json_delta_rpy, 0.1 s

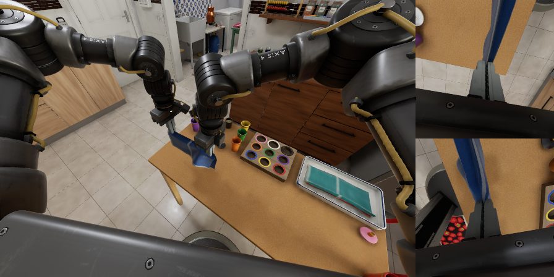R 423 49 212, 0 0 -100, 89 -45 0, 2. L 513 226 211, 0 -1 -100, -89 45 0, 2. Base. Camera 127 12 634, 64 10 -76, 15 -99 0

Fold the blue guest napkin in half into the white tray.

{"right": {"grip": 0.00}, "left": {"grip": 0.00}}
